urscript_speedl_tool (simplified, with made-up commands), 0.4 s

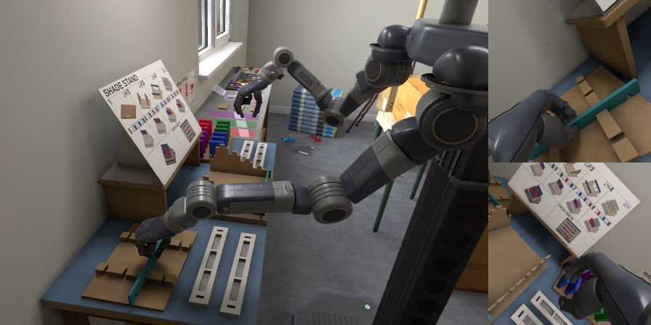R 34 402 1135, 0 100 0, -100 0 -8, 30, tips 15 24 124, 24 69 125, 6 69 125, -10 40 66, -21 39 60. L -203 604 614, -9 100 1, 98 9 -16, 0, tips 15 -39 124, 25 -53 125, 6 -53 126, -10 -40 62, -20 -37 57. Base. Camera 644, 2 47 88, 100 -5 0

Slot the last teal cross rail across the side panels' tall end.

right: speedl(in_tool([0.000, 0.000, 0.000, 0.00, 0.00, 0.00]), a=5)
right: rq_move(175)
right: set_thumb([0.000, 0.000, 0.000])
right: set_index([0.000, 0.000, 0.000])
right: set_middle([0.000, 0.000, 0.000])
right: set_ring([0.000, 0.000, 0.000])
right: set_little([0.000, 0.000, 0.000])
left: speedl(in_tool([0.000, -0.001, -0.010, 0.00, 0.00, 0.00]), a=5)
left: rq_move(255)
left: set_thumb([0.000, 0.000, 0.000])
left: set_index([-0.001, 0.003, -0.001])
left: set_middle([0.000, 0.000, 0.000])
left: set_ring([0.000, 0.000, 0.000])
left: set_little([0.003, 0.004, 0.005])
set_base([0.000, 0.000, 0.000])
